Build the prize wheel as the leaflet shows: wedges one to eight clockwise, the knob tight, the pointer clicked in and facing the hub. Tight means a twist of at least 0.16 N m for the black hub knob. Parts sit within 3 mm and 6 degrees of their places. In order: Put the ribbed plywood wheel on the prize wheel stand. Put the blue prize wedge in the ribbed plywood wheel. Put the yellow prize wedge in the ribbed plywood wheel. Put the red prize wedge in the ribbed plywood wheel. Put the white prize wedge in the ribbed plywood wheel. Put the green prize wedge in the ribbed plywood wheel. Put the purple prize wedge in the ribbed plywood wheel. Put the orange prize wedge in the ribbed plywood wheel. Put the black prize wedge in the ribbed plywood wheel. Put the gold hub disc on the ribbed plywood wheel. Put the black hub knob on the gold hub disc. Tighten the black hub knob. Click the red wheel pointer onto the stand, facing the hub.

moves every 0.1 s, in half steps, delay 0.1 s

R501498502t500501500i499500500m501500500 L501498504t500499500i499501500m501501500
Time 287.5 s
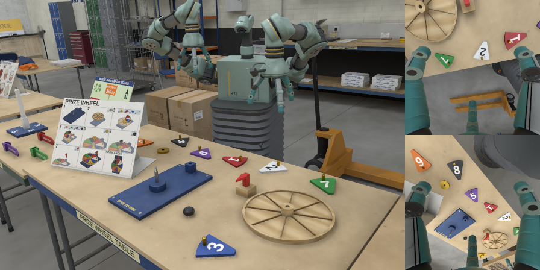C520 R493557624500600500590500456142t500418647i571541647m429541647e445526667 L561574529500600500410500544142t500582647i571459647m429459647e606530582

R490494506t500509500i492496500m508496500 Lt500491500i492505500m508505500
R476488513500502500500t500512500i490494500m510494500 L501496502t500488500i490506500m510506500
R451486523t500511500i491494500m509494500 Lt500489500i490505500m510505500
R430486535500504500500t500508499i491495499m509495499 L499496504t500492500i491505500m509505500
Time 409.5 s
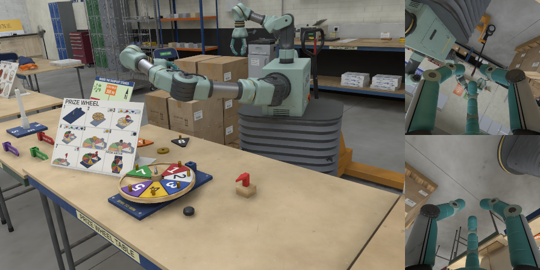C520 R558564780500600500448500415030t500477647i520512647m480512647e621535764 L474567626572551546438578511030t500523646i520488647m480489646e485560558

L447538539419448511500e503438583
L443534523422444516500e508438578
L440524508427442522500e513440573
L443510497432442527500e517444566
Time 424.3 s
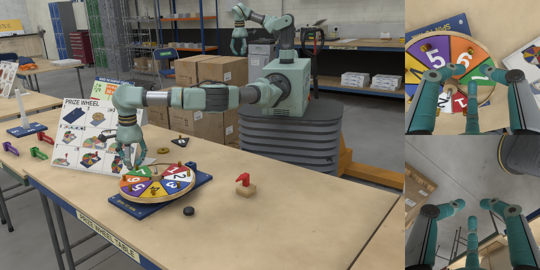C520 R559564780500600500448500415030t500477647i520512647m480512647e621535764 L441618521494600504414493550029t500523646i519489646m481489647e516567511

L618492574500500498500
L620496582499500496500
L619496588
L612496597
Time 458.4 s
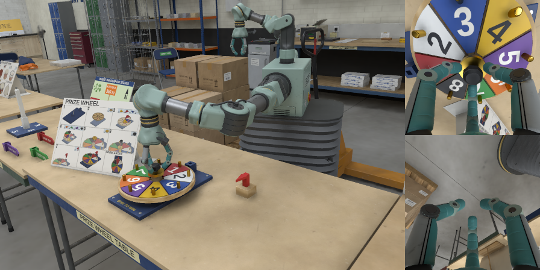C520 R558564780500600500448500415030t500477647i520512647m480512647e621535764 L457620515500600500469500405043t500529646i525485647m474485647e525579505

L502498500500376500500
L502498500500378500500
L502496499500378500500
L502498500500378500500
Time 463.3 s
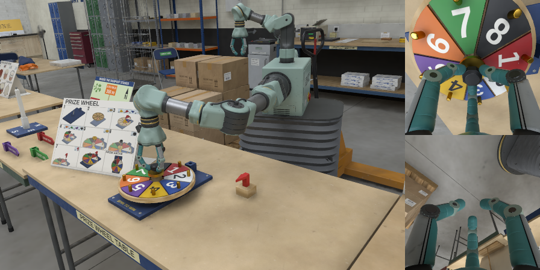C520 R558564780500600500448500415030t500477647i520512647m480512647e621535764 L457621515500600500549500587027t500521645i519490646m481489645e525578505

hold
L502496499500510500500t500477488i469515479m530517479
Lt500476487i468516478m531518478
Lt500475486i467517476m532519476
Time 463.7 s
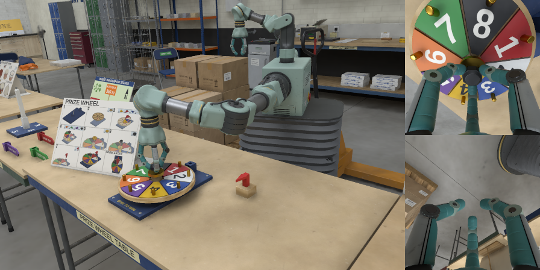C520 R558564780500600500448500415030t500477647i520512647m480512647e621535764 L457621515500600500570500571027t500522645i519490646m481489645e525578505

Lt500480490i474513484m525515484
L502496499500496500500t500493497i490505496m509505496
L502496499500494500500t500501500i501500500m499500500
L502496499500492500500t500502500i502499500m498499500
L502496499500488500500t500503500i502498500m497499500
L502498499500470500500i502498500m497499500
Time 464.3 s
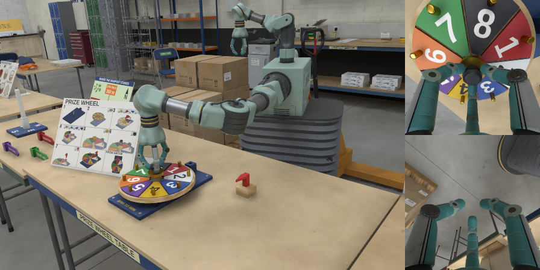C520 R558564780500600500448500415030t500477647i520512647m480512647e621535764 L457621515500600500568500573032t500524646i521489646m479488646e525578505

L502498500500448500500t500502500m498499500
L504498501500416500500
L504498501500392500500t500500499i501499500m499499500
L502496500500378500500t500501500i502498500m499499500
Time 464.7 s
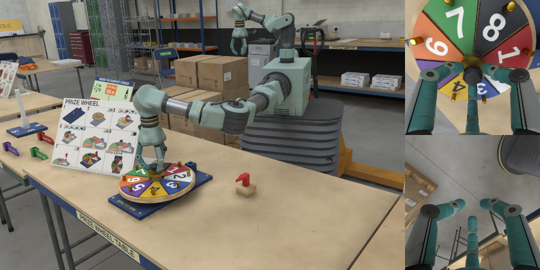C520 R558564780500600500448500415030t500477647i520512647m480512647e621535764 L457621515500600500535500594037t500527646i523488646m477487646e525578505

L502496500500374500500t500502501m498499501
L502498500500372500500
L502498500500372500500t500502501i501499500
L502498500500372500500
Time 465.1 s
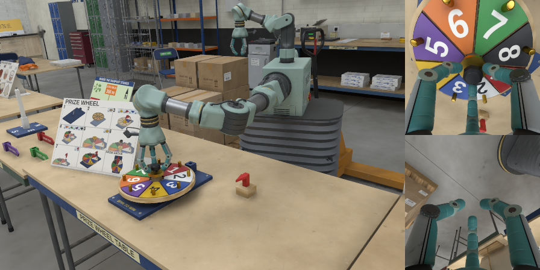C520 R558564780500600500448500415030t500477647i520512647m480512647e621535764 L457621515500600500466500594041t500528646i525486646m475486647e525578505

L502496500500372500500
L502496500498372500500
L502496500498372500500
L504498501498372501500
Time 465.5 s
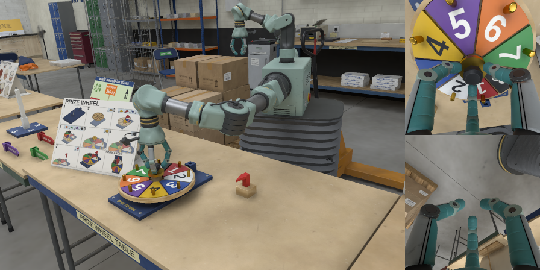C520 R558564780500600500448500415030t500477647i520512647m480512647e621535764 L457621515501600500404501529042t500529647i525485646m475486647e524579505

L504498501500372502500
L504498501500372500500
L502496500500372500500
L502498500500372500500
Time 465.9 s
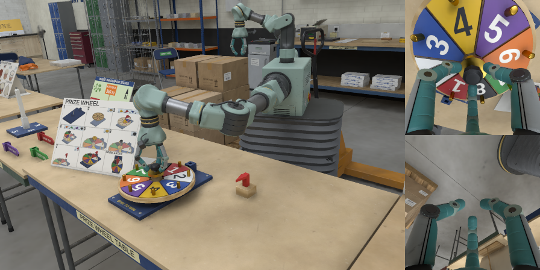C520 R559564780500600500448500415030t500477647i520512647m480512647e621535764 L457621515500600500413500450042t500529647i525485646m475486647e524579505

L502498500500372500500
L502498500500372500500e498498500
L502496500500372500500
L502496500500372500500
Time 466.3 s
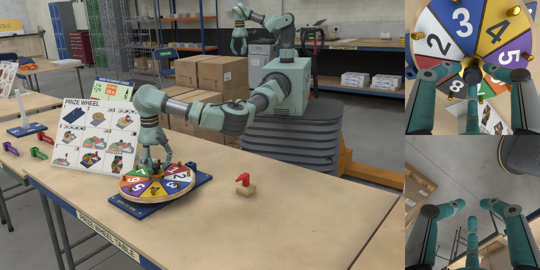C520 R558564780500600500448500415030t500477647i520512647m480512647e621535764 L457621515500600500467500406042t500529647i525485646m475486647e524579505

L504498501500380500500
L504498501500418500500
L504498501500460500500
hold
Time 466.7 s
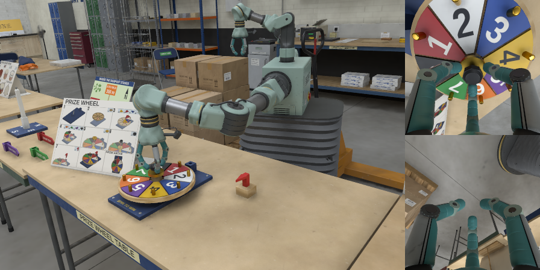C520 R558564780500600500448500415030t500477647i520512647m480512647e621534764 L457621515500600500541500409042t500529647i525485646m475486647e525579505

hold
hold
L502498499500504500500t500495500i496502500m505502500
L500498500500506500500
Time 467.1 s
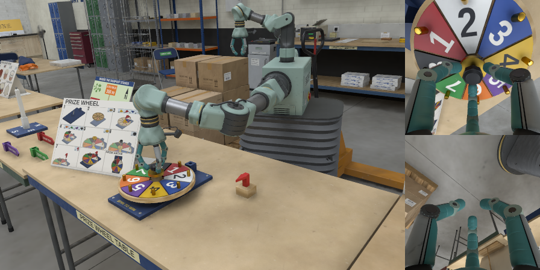C520 R558564780500600500448500415030t500477647i520512647m480512647e621534764 L457621515500600500542500409041t500528647i525486646m475486647e525579505

L502498500500508502500t500495500i496502500m505503500
L502498500500510502500t500495500i496502500m504503500
L504496499500518500500t500499500i496502500
L502496500500530500500t500496498i495503498m507504497
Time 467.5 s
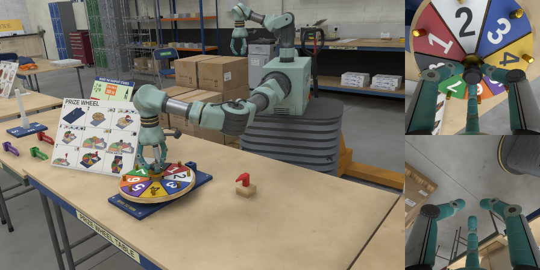C520 R558564780500600500448500415030t500477647i520512647m480512647e621534764 L457621515500600500538500407032t500524647i521487647m479488647e525579505

L502498500500562500500t500488495i486509493m517509491
L502498500500592500500t500482492i480514488m524512486
L502496499500612500500t500484493i481513489m522511488
L504496501500618500500m521511489
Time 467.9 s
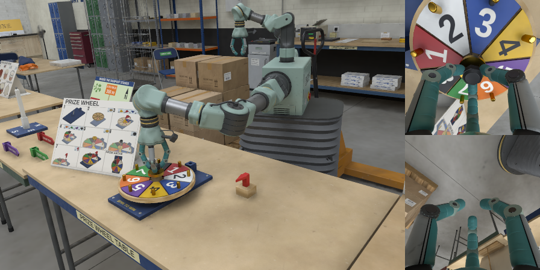C520 R558564780500600500448500415030t500477647i520512647m480512647e621534764 L457621515500600500496500400028t500522646i519488646m481489646e524579505

L504496501500620502500i482513490m519511489
L504496499500620502500t500486493i483513490
L502496499500620500500t500485493i482513489m520511489
L502496499500620500500t500486494i483513491m519510490
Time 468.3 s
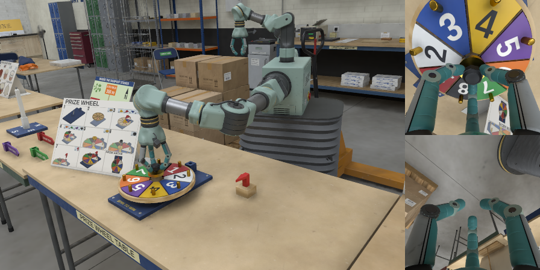C520 R558564780500600500448500415030t500477647i520512647m480512647e621534764 L457621515500600500428500431028t500522646i519488646m481489646e525578505

L502496499500620500500t500483492i480514488m523512487
L502496499500620500500t500484493i481514489m521512488
L502496499500620500500t500482492i479516487m524513486
L502496499500620500500t500480490i477517485m526515484
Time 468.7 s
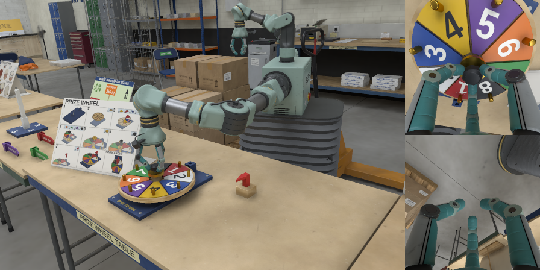C520 R558564780500600500448500415030t500477647i520512647m480512647e621534764 L457621515501600500400501510028t500522646i519488646m481489646e525578505

L502496499500620502500t500479489i476518483m527515482
L502496500500620502500i476517484m527515483
L502496500500620500500t500480490
L500496500500620500500
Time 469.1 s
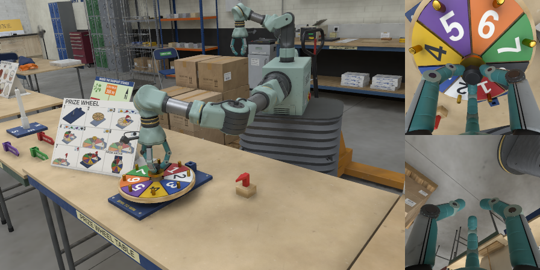C520 R558564780500600500448500415030t500477647i520512647m480512647e621534764 L457621515500600500428500570028t500522646i518488646m481489646e525578505

L500496500500620500500t500485493i483514489m521511488
L502496500500620500500t500484492i482516488m523512487
L502496500500620500500t500481491i479517486m525514485
L502496500500620500500t500478489i476518483m528515482
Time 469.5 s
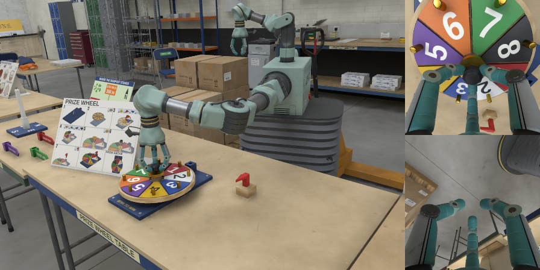C520 R558564780500600500448500415030t500477647i520512647m480512647e621534764 L457621515500600500496500600028t500522646i519488646m481489646e525578505

L502496500500620500500i475518483
L502496500500614500500
L502496500500578500500i476518483
L501496502500538500500t500481491i479517486m525514485
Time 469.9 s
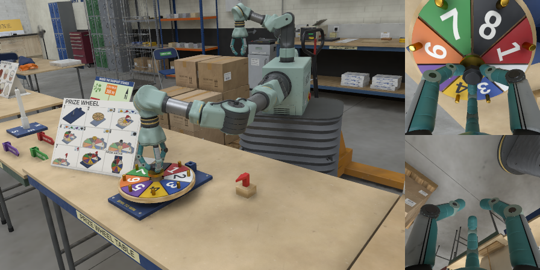C520 R558564780500600500448500415030t500477647i520512647m480512647e621534764 L457621515500600500568500573028t500522646i519488646m481489646e525577505

Lt500485493i484514490m520510489
hold
Lt500483492i481516488m522512487
Lt500486494i484513491m518510491
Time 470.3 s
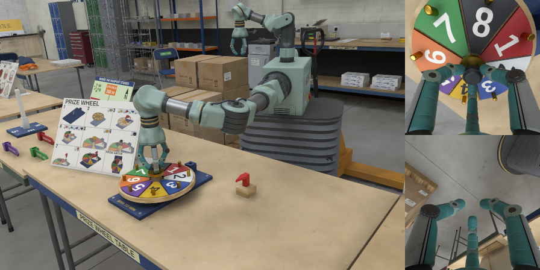C520 R558564779500600500448500415030t500477647i520512647m480512647e621534764 L457621515500600500571500570028t500522646i519489646m481489646e525577505

L501496502500496500500t500495498i494504497m507504497
L501496502500494500500t500501500i501500500m499500500
L501496502500492500500t500502500i502499500m498499500
L503496503500488500500t500503500i503498500m498498500
L503498503500470500500t500504500i503498500m497498500
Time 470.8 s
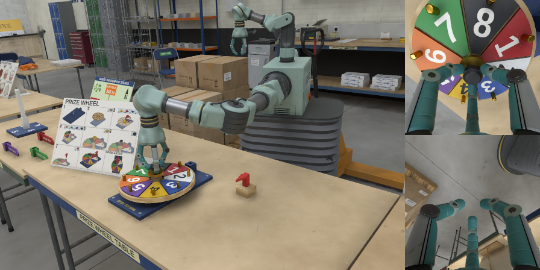C520 R558564780500600500448500415030t500477647i520512647m480512647e621534764 L457621515500600500569500573033t500525646i521487646m479488647e525578505

L504498501500448500500m498499499
L502498499500416500500t500501500m498500499
L502496499500392500500
L502498500500378500500t500501500i501500500m498499500
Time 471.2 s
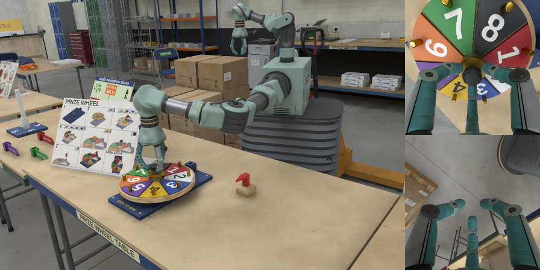C520 R559564780500600500448500415030t500477647i520512647m480512647e621534764 L457621515500600500536500593039t500528646i523486646m476486646e525578505

L502498500500372500500i502500500
L502498500500370502500
L504496501500370502500
L504496501500372500500t500501500
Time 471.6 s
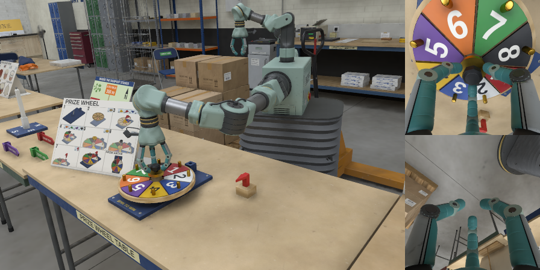C520 R558564780500600500448500415030t500477647i520512647m480512647e621534764 L457621515500600500457500590041t500529646i525486646m475486646e525578505

L504496501500372500500
L502498500500372500500
L502498500500372500500
L502498500500372500500
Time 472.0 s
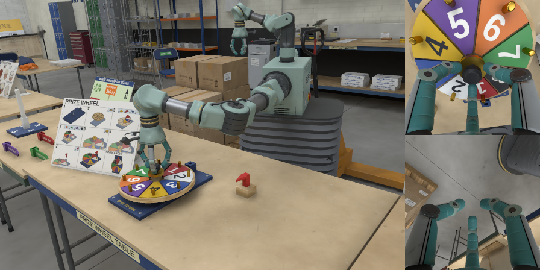C520 R558564780500600500448500415030t500477647i520512647m480512647e621534764 L457621515500600500405500530042t500530646i525486646m475486646e525578505

L502498500500370500500
L502498500500370500500
L502498500500370500500
L502498499498372500500
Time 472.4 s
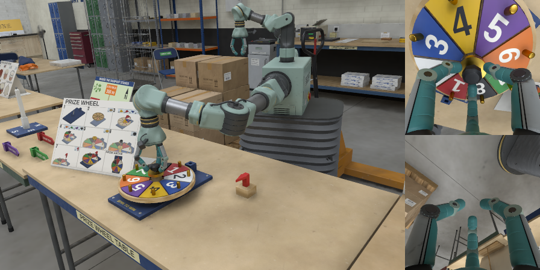C520 R558564780500600500448500415030t500477647i520512647m480512647e621534764 L457621515500600500413500450042t500530646i525486646m475486646e525579505

L502498499498372500500
L504498501500372500500
L504498501500370500500
L504496501500370500500
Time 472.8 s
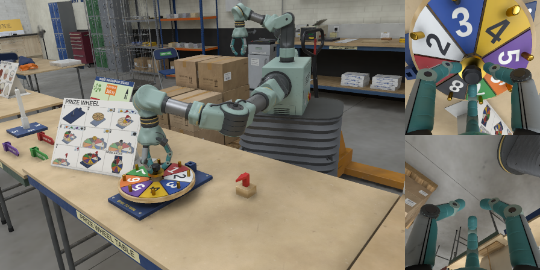C520 R558564780500600500448500415030t500477647i520512647m480512647e621534764 L457621515500600500467500406042t500530646i525486646m475486646e524579505

L502498500500378500500
L502498500500418500500
L502498500500460500500
hold
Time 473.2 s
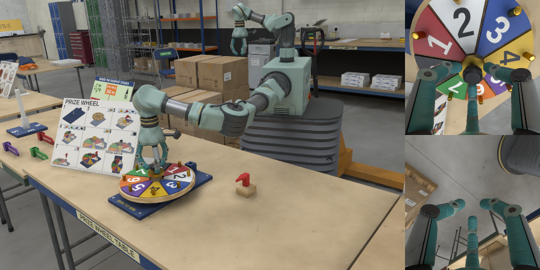C520 R558564780500600500448500415030t500477647i520512647m480512647e621534764 L457621515500600500539500408042t500530646i525486646m475486646e524580505

hold
hold
L504498499500504500500t500496500i496502500m503502500
L504498499500506502500
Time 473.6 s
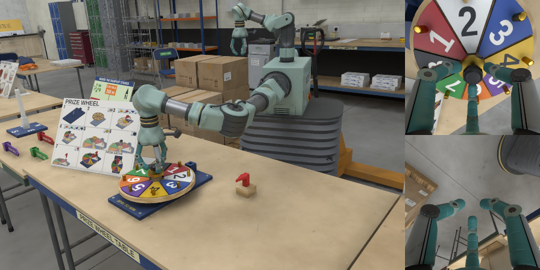C520 R558564780500600500448500415030t500477647i520512647m480512647e621534764 L457621515500600500544500410042t500530646i525486646m475486646e524580505

L504498499500508502500t500496500
L504498499500510500500t500496500i496502500m503502500
L502498500500518500500t500496500i496502500m503502500
L502498500500530500500t500496500m503502500
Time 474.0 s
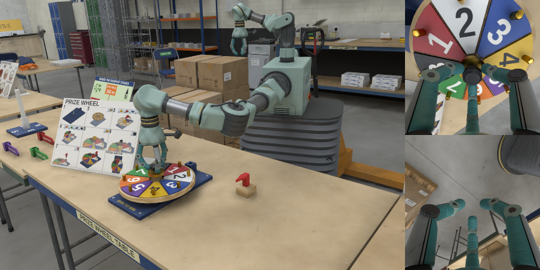C520 R559564780500600500448500415030t500477647i520512647m480512647e621534764 L457621515500600500539500408033t500525646i521488646m478488646e525579505

L502498500500562500500t500499500i500501500m500499500
L502498500500592500500t500489495i487508493m513507494
L502498500500612500500t500479489i475515484m525514485
L502498500500618500500t500481491i477514486m523512487
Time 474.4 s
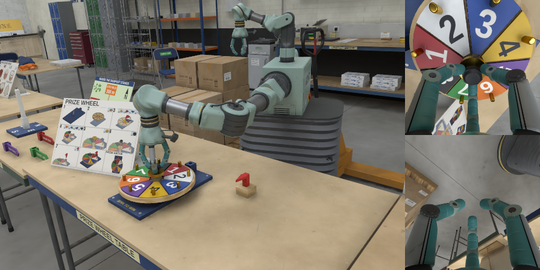C520 R558564780500600500448500415030t500477647i520512647m480512647e621534764 L457621515500600500487500401029t500523646i519489646m480490646e524579505

L502496500500620500500
L504496501500620500500t500481491i477515486m523511487
L504496501500620500500t500478489i474517483m527513484
L504496501500620500500t500476487i471519480m530515481
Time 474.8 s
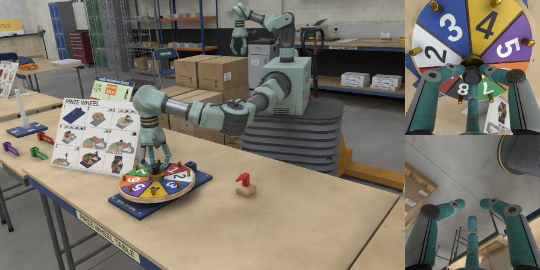C520 R558564780500600500448500415030t500477647i520512647m480512647e621534764 L457621515500600500422500437028t500522646i518488646m480490645e525579505

L504496501500620500500t500473485i469520476m533516477
L504496501502620500500i469520477m533515478
L504496501502620500500m532515478
L504496501500618500500t500474486
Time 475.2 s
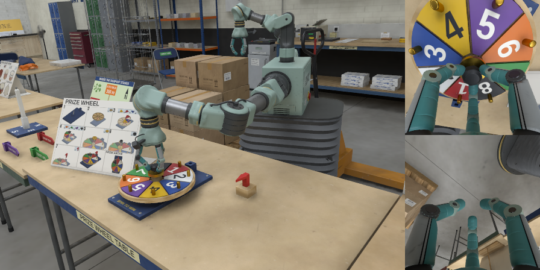C520 R558564780500600500448500415030t500477647i520512647m480512647e621534764 L457621515500600500400500509027t500522646i518488645m480491645e525578505

L504496501500618502500
L504496501500620502500t500477487i472519480m530513481
L504496501500620500500t500481491i477517485m525510486
L502496500500620500500
